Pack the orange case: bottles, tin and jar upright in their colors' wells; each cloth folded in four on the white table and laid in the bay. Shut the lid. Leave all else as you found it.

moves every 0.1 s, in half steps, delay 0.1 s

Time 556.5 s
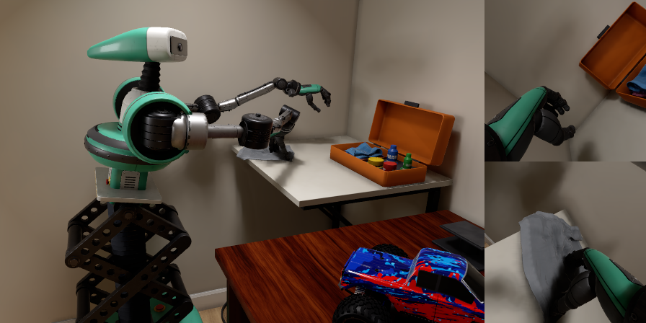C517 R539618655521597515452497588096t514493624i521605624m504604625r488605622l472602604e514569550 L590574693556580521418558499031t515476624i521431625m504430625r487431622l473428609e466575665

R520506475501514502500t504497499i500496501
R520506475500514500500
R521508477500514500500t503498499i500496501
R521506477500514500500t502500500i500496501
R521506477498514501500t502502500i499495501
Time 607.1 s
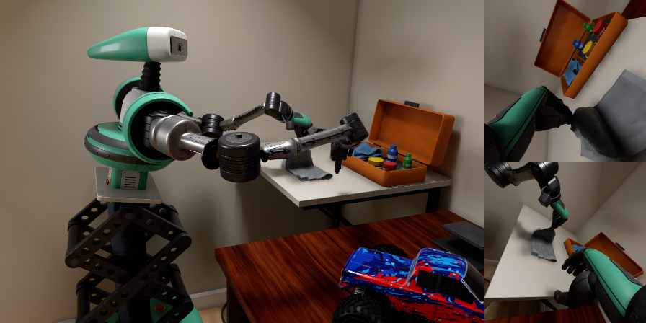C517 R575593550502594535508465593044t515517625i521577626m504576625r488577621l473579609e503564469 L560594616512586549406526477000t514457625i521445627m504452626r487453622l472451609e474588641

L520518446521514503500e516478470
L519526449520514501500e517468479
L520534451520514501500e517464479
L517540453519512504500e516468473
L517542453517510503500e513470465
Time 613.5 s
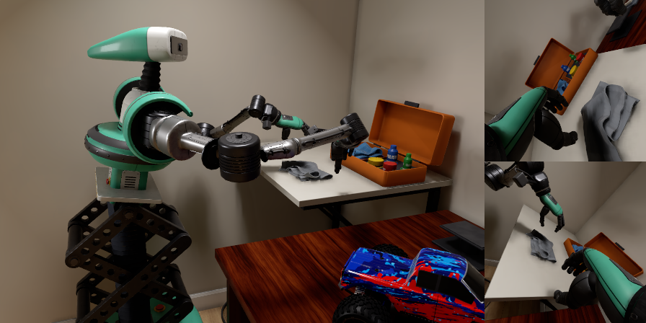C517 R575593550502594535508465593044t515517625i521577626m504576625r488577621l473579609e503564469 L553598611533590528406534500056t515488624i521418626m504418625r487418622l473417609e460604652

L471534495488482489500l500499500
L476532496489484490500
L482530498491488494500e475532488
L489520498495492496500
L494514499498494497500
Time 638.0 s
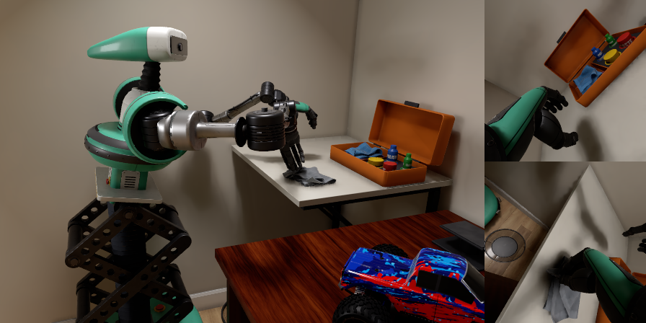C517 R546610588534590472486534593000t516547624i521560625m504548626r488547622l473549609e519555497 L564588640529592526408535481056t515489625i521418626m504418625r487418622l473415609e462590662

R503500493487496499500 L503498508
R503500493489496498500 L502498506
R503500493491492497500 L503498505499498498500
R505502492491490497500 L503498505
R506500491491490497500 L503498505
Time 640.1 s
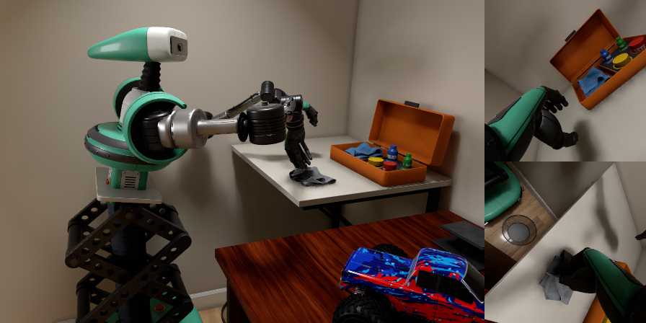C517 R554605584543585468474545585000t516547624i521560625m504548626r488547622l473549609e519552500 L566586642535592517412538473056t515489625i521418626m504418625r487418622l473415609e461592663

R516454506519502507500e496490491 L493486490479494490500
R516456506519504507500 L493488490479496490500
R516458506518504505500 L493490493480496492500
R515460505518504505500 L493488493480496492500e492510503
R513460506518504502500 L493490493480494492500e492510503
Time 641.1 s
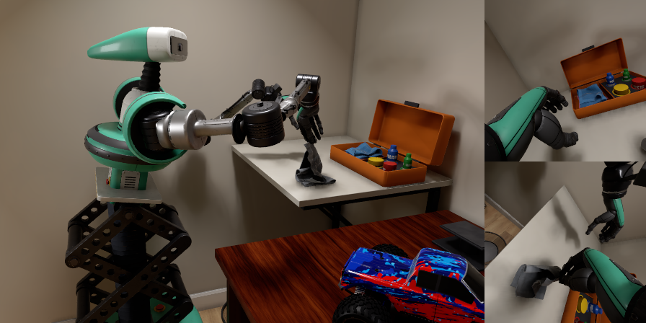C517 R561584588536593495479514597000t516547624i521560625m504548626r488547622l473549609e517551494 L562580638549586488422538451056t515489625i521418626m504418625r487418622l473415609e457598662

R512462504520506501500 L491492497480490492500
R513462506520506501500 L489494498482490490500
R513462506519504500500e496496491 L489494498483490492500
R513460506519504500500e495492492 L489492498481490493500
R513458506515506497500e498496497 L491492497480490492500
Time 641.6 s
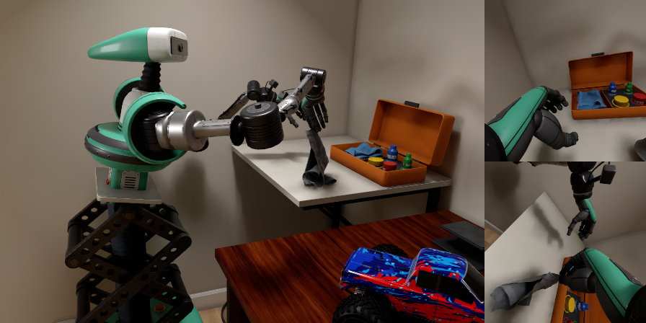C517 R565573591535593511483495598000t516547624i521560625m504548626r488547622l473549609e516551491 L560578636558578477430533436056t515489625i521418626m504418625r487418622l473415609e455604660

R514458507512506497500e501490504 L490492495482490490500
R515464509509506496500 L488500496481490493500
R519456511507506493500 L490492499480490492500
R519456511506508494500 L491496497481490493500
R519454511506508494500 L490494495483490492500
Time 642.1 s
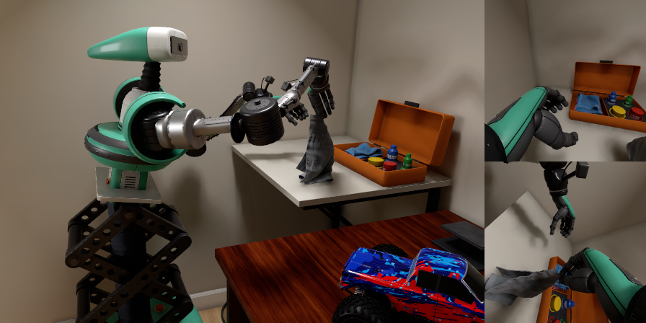C517 R570562593540590517489487599000t516547624i521560625m504548626r488547622l473549609e516548493 L557576635567568469439525425056t515489625i521418626m504418625r487418622l473415609e453609656

R519456511506506494500 L488494496482490490500
R520456508507506493500 L489496498480490492500
R517454508507508493500 L491496497480490492500
R514454507505508492500 L490496495483490492500
R512454507505506492500 L488498496483490492500e491514489
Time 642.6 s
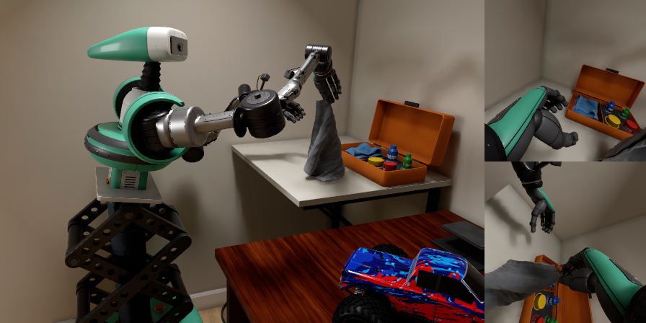C517 R575550596546587518495482598000t516547624i521560625m504548626r488547622l473549609e517544497 L555574634575556465448516416056t515489625i521418626m504418625r487418622l473415609e450613652

R508454505506504491500 L489496498480490492500e492512491
R508454502506504491500 L488496496480490492500e490508499
R507454503505502492500 L490496495483490492500e490504507
R504458502504502495500 L491498497484492494500e491504504
R501468502504502495500 L492500498487494494500
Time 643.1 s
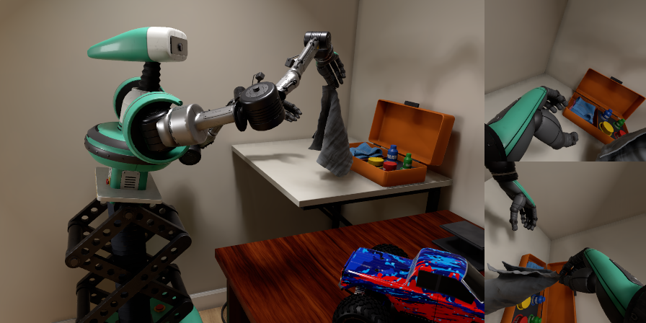C517 R577539597552583521496478597000t516547624i521560625m504548626r488547622l473549609e517541499 L552573633581545463456505410056t515489625i521418626m504418625r487418622l473415609e448615651

R503476501 L494500499491496497500
R502486499 L498498497496498498500
R500494500 L499498498499498498500
R498498501501500497500
hold
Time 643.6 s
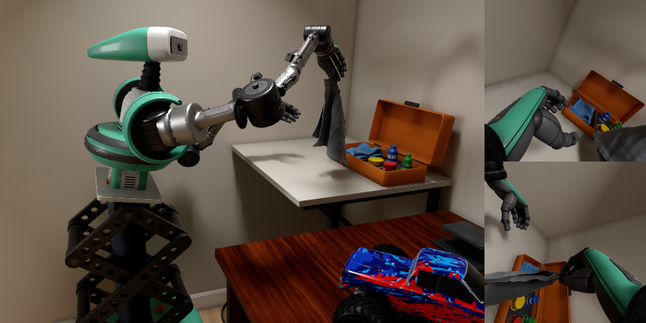C517 R578535597554582522496477597000t516547624i521560625m504548626r488547622l473549609e516539500 L552573633583541463459501409056t515489625i521418626m504418625r487418622l473415609e447617650

R499500498500500500500
hold
R500500500
hold
hold
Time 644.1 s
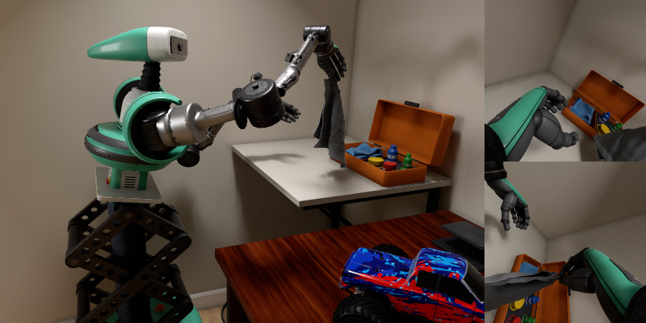C517 R578535597554581522496476597000t516547624i521560625m504548626r488547622l473549609e516539500 L552573633583541463459501409056t515489625i521418626m504418625r487418622l473415609e447617650

hold
hold
hold
hold
hold
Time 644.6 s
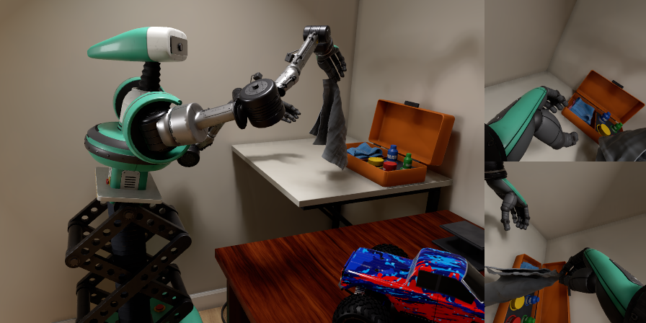C517 R578535597554581522496476597000t516547624i521560625m504548626r488547622l473549609e516539500 L552573633583541463459501409056t515489625i521418626m504418625r487418622l473415609e447617650

hold
hold
hold
hold
hold
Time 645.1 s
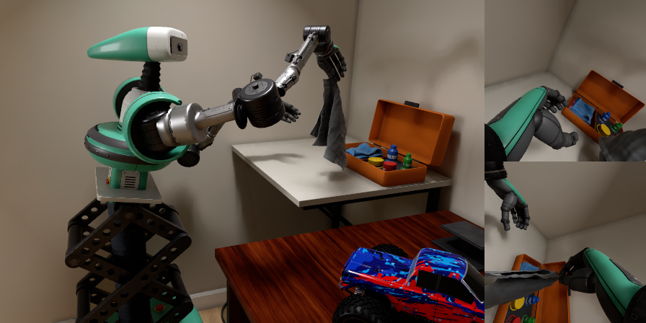C517 R578535597554581522496476597000t516547624i521560625m504548626r488547622l473549609e516539500 L552573633583541463459501409056t515489625i521418626m504418625r487418622l473415609e447617650

hold
hold
hold
hold
hold
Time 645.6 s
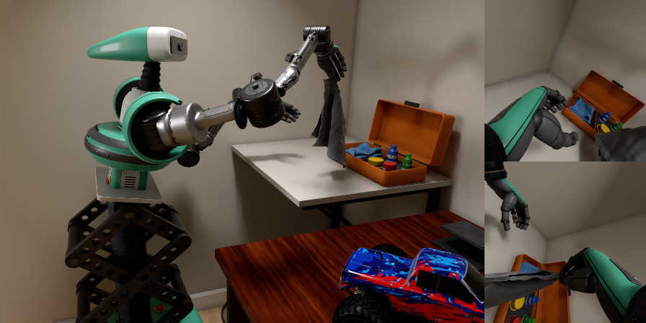C517 R578535597554581522496476597000t516547624i521560625m504548626r488547622l473549609e516539500 L552573633583541463459501409056t515489625i521418626m504418625r487418622l473415609e447617650

hold
hold
hold
hold
hold
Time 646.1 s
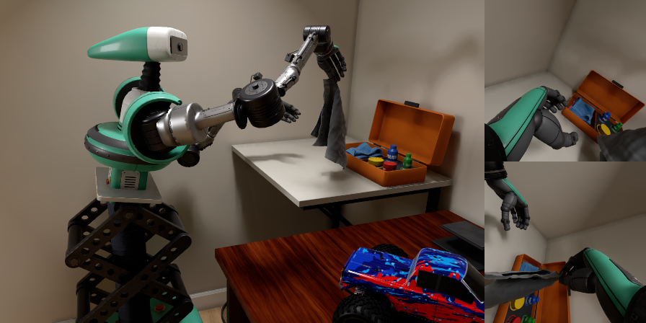C517 R578535597554581522496476597000t516547624i521560625m504548626r488547622l473549609e516539500 L552573633583541463459501409056t515489625i521418626m504418625r487418622l473415609e447617650

hold
hold
hold
hold
hold
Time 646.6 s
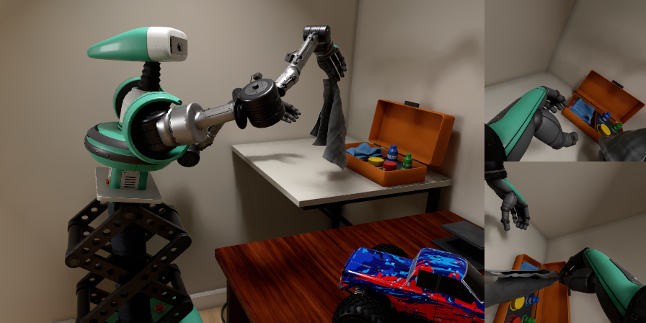C517 R578535597554581522496476597000t516547624i521560625m504548626r488547622l473549609e516539500 L552573633583541463459501409056t515489625i521418626m504418625r487418622l473415609e447617650

hold
hold
hold
hold
hold
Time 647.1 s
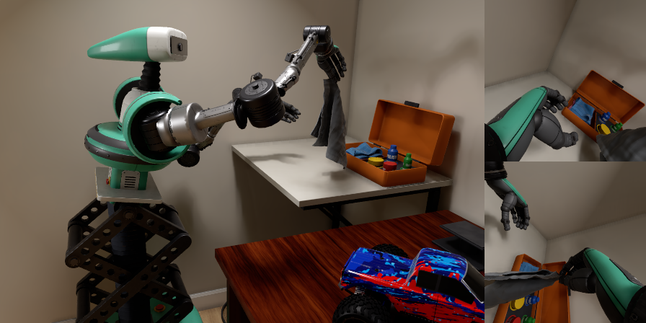C517 R578535597554581522496476597000t516547624i521560625m504548626r488547622l473549609e516539500 L552573633583541463459501409056t515489625i521418626m504418625r487418622l473415609e447617650

hold
hold
hold
hold
hold
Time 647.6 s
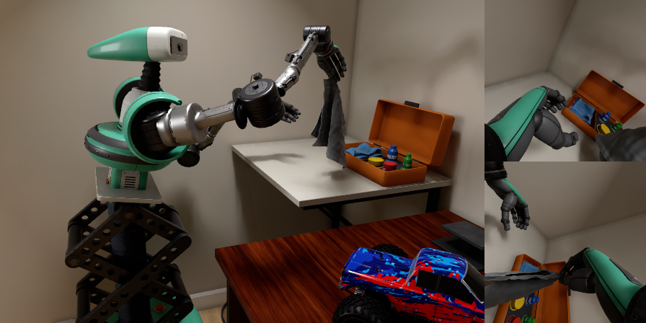C517 R578535597554581522496476597000t516547624i521560625m504548626r488547622l473549609e516539500 L552573633583541463459501409056t515489625i521418626m504418625r487418622l473415609e447617650

hold
hold
hold
hold
hold
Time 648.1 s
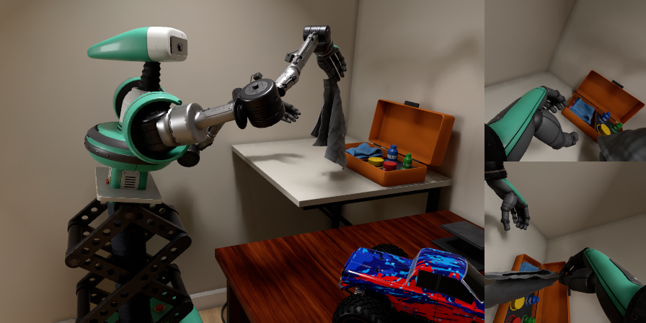C517 R578535597554581522496476597000t516547624i521560625m504548626r488547622l473549609e516539500 L552573633583541463459501409056t515489625i521418626m504418625r487418622l473415609e447617650

hold
hold
hold
hold
R498498501500502500500 L499500498t500496500i500504500m500504500r500504500l500505500
R498498504500504500500 L499498496500498500500t500495500i500505500m500505500r500505500l500506500
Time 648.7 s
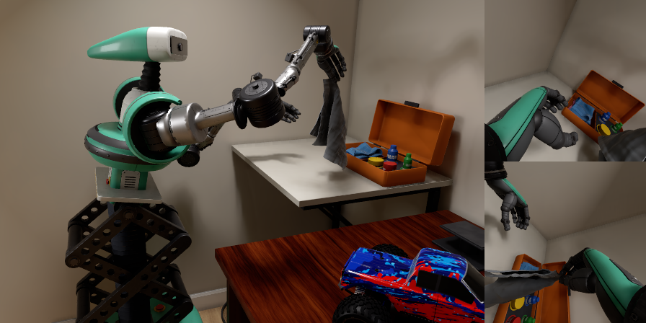C517 R578535597554581522496476597000t516547624i521560625m504548626r488547622l473549609e516539500 L552573633583541463459501409056t515489625i521418626m504418625r487418622l473415609e447617650

R497498507500506500500 L500498493500496500500i500505500m500505500r500505500
R497500507500508500500e496486501 L499498491498494501500t500496500i500505500m500505500r500504500l500504500
R497500509500510500500 L500498488498492501500t499500500i500501500m501500500r500503500e511496498
R495498510500512500500 L498498487500490500500t500495500i500503500m500501500e509490503
R494496513500512500500 L498496487502490499500t500498500i500501500m500501500e510488505
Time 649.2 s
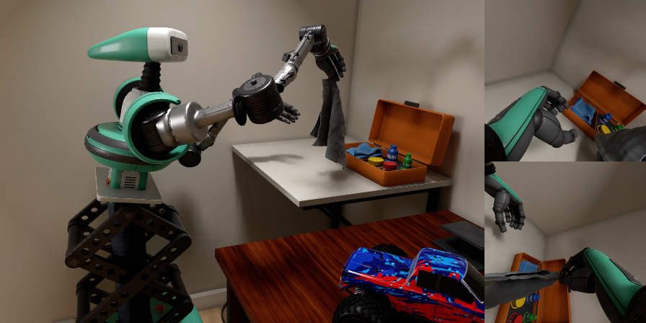C517 R577535599555582517505477597000t516547624i521560625m504547626r488547622l473549609e515536501 L552572630585541468465501406044t515483625i521425626m504423625r487425622l473423609e449616649

R493498512500512500500 L498498487500490500500t500497500i500502500e512490504
R493500512500514500500 L500498486500490500500i499500500e514488503
R496498512502514499500 L500498486500490500500m500501500e513486501
R494500513500512500500 L499498484500490500500e514486503
R494500513500512500500 L497498485500490500500e516486502
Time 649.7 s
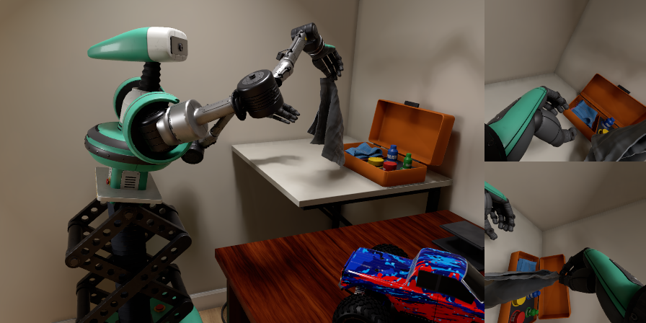C517 R576535602557581511515476596000t516547624i521560625m504547626r488547622l473549609e515534502 L552572627588541475473501404040t515481625i521426626m504425625r487425622l473423609e452613650

R496500512499514498500 L498498487500490500500i501500500e514486500
R494498513499514498500 L500496486500492500500e516486499
R494498513500512500500 L500496486500492500500e516484499
R495500510500512500500 L498498487498490501500e518486498
R495498510500514500500 L500498486500490500500e516488492
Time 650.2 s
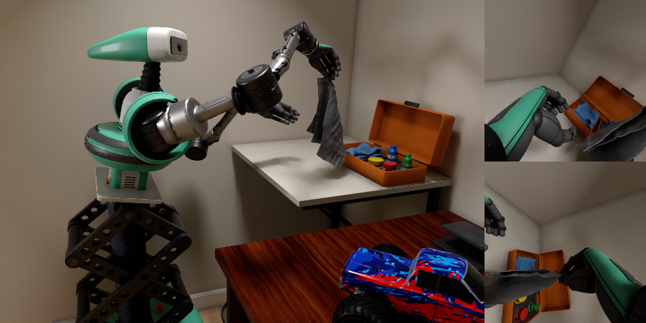C517 R575535606558581503528477593000t516547624i521560625m504547626r488547622l473549609e514531507 L551572623590541484482500402040t515481625i521426626m504426625r487425622l473423609e457609650

R494500513500514500500 L499500484501490502500
R494498513500514500500 L499496484500490500500
R494500513500512500500 L498498487500490500500
R494498513500512500500 L500498486500490500500
R494498513500512500500 L499498484500492500500
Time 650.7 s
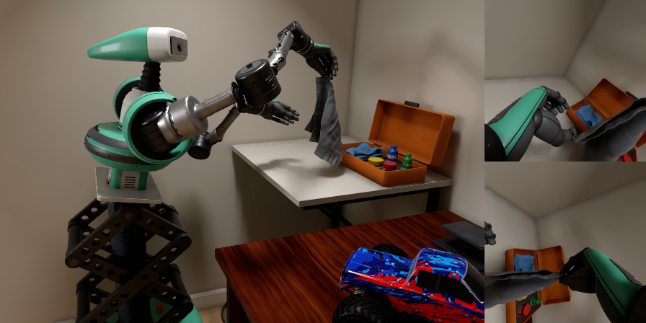C517 R573535609557582496539477589000t516547624i521560625m504547626r488547622l473549609e514528512 L552572620591541492492500400040t515481625i521426626m504426625r487425622l473423609e461607645

R495498510500512500500 L498498487500492500500
R495500508500508500500 L499498491500494500500
R499500506499506498500 L498498494500496500500
R499500503 L499500496
R498500501500502500500 L501500497500498500500
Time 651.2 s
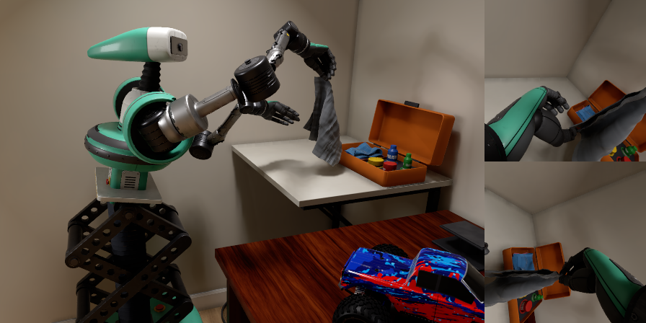C517 R573535611557581491545477586000t516547624i521560625m504547626r488547622l473549609e513527515 L551571618591541497496500400040t515481625i521426626m504426625r487425622l473423609e463606642

hold
hold
hold
L498498501
hold
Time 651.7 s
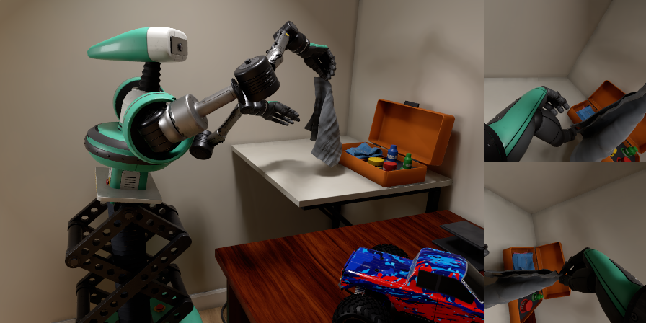C517 R573535611557582491546477586000t516547624i521560625m504547626r488547622l473549609e513526515 L551571617591541497497500400040t515481625i521426626m504426625r487425622l473423609e463606642

hold
hold
hold
hold
hold
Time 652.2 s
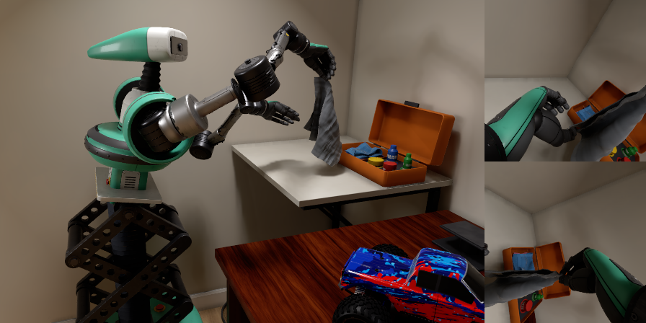C517 R573535611557582491546477586000t516547624i521560625m504547626r488547622l473549609e513526515 L551571618591541497497500400040t515481625i521426626m504426625r487425622l473423609e463606642

hold
hold
hold
hold
hold
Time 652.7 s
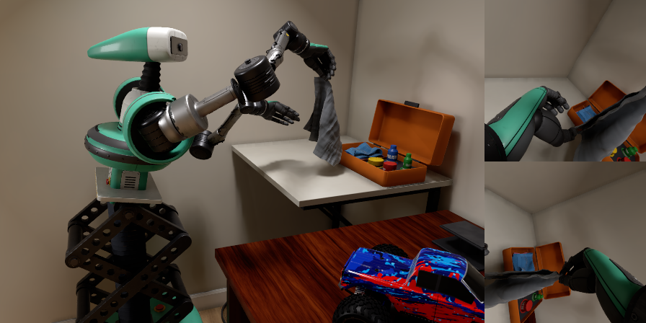C517 R573535611557582491546477586000t516547624i521560625m504547626r488547622l473549609e513526515 L551571618591541497497500400040t515481625i521426626m504426625r487425622l473423609e463606642

hold
L502502496
L506504494
L509506492
L514510488
L518512488
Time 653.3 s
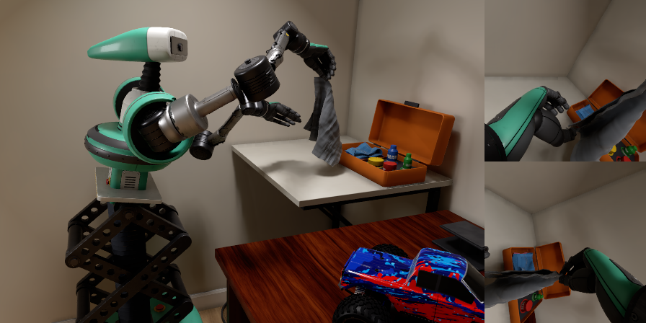C517 R573535611557582491546477586000t516547624i521560625m504547626r488547622l473549609e513526515 L553573616591541497497500400040t515481625i521426626m504426625r487425622l473423609e464606640

L522514490
L526514492
L527514494
L523510499e506492498
L520508501
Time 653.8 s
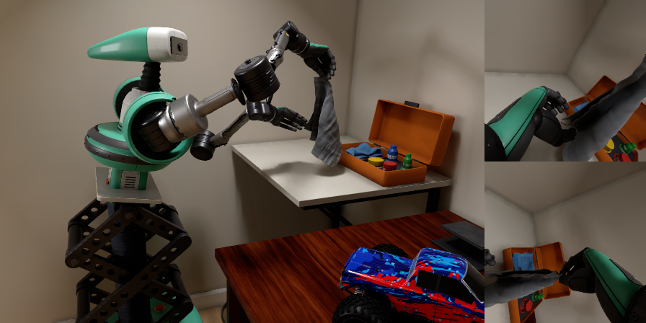C517 R573535611557582491546477586000t516547624i521560625m504547626r488547622l473549609e513526515 L560576614591541497497500400040t515481625i521426626m504426625r487425622l473423609e465606638

L513504501
L507504500
L503500501
hold
hold
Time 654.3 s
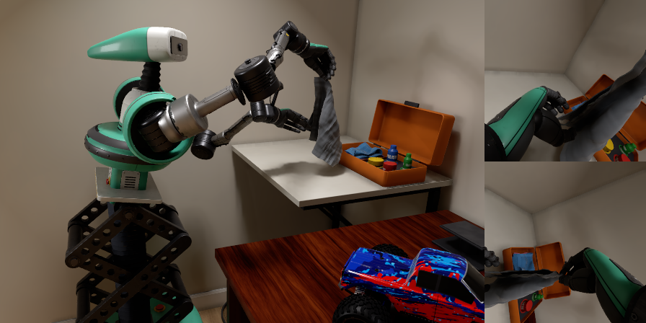C517 R573535611557582491546477586000t516547624i521560625m504547626r488547622l473549609e513526515 L562577614591541497497500400040t515481625i521426626m504426625r487425622l473423609e466605638

hold
Lt500497500i500503500m500503500r500503500l500503500
Lt500494500i500506500m500505500r500505500l500505500
Lm500505500r500505500l500505500
Lt500495500i500506500m500505500r500505500l500505500
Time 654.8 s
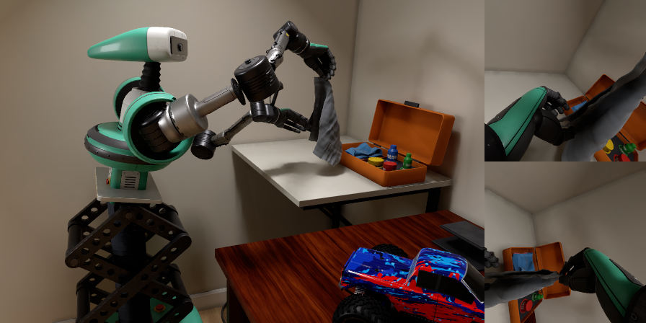C517 R573535611557582491546477586000t516547624i521560625m504547626r488547622l473549609e513526515 L562577614591541497497500400031t515476625i521431626m504430625r487429622l472428609e466605638

Lt500495500i500506500m500505500r500505500l500505500
Lt500495500i500506500m500505500r500505500l500505500
Lt500495500i500506500m500505500r500505500l500505500
Lt500495500i500506500m500505500r500506500l500505500
Lt499495500i500506500m500505500r500506500l500505500
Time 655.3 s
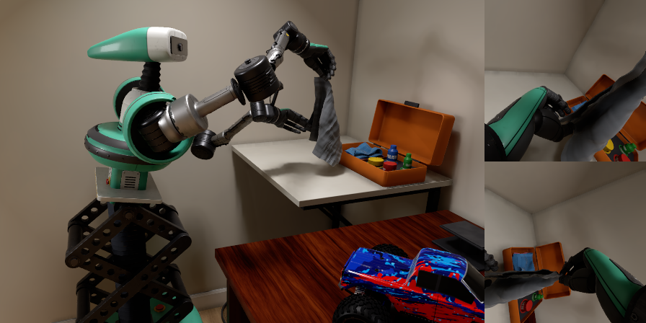C517 R573535611557582491546477586000t516547624i521560625m504547626r488547622l473549609e513526515 L562577614591541497497500400015t516469625i521440626m504437625r487437622l472435609e466605638

Lt499495500i500506500m500505500r500506500l500505500
Lt500495500i500506500m500505500r500506500l500505500
Lt500494500i500506500m500505500r500506500l500505500
Lt500494500i500507499m500505500r500506500l500505500
Lt500494500i500507498m500505500r500506500l500505500
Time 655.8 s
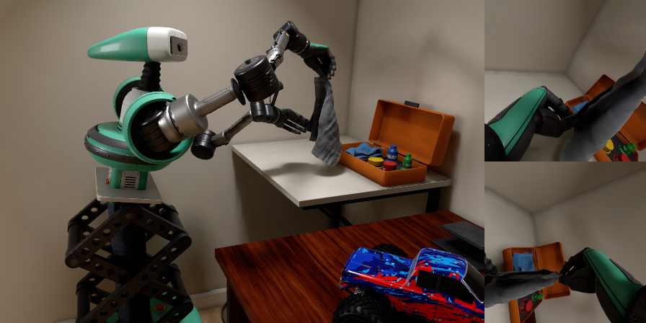C517 R573535611557582491546477586000t516547624i521560625m504547626r488547622l473549609e513526515 L562577614591541497497500400002t515462625i522447626m504444625r487446622l472442609e466605638

Lt500492499m500506500r500506500l500505500
Lt500493499m500506499r500505500l500505500
Lt500495498i499502499l501505500
Lt501490497i498506498m501503498
Lt502485495i498508497m501504497
